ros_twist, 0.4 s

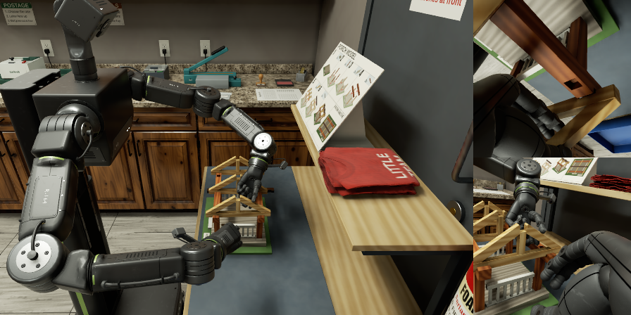R 444 -284 208, -15 63 -76, 76 56 32, 25, tips 12 21 104, 20 58 105, 5 58 105, -8 34 56, -18 33 50. L 529 -126 200, -8 -98 -15, 47 -17 86, 16, tips 11 -22 106, 16 -50 107, 3 -52 106, -8 -34 56, -18 -33 50. Base. Camera 481 -918 812, 0 87 -50, 100 0 0

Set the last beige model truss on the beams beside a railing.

right_twist: {linear: {x: 0.000, y: 0.000, z: 0.000}, angular: {x: 0.00, y: 0.00, z: 0.00}}
right_gripper: {position: 0.025}
right_thumb: {thumb_x: 0.000, thumb_y: 0.000, thumb_z: 0.000}
right_index: {index_x: 0.000, index_y: 0.000, index_z: 0.000}
right_middle: {middle_x: 0.000, middle_y: 0.000, middle_z: 0.000}
right_ring: {ring_x: 0.000, ring_y: 0.000, ring_z: 0.000}
right_little: {little_x: 0.000, little_y: 0.000, little_z: 0.000}
left_twist: {linear: {x: 0.005, y: 0.063, z: 0.011}, angular: {x: 0.00, y: 0.00, z: 0.00}}
left_gripper: {position: 0.031}
left_thumb: {thumb_x: 0.003, thumb_y: 0.011, thumb_z: -0.001}
left_index: {index_x: 0.006, index_y: -0.017, index_z: -0.004}
left_middle: {middle_x: 0.004, middle_y: -0.018, middle_z: -0.001}
left_ring: {ring_x: 0.000, ring_y: 0.000, ring_z: 0.000}
left_little: {little_x: 0.000, little_y: 0.000, little_z: 0.000}
cmd_vel: {linear: {x: 0.000, y: 0.000}, angular: {z: 0.000}}
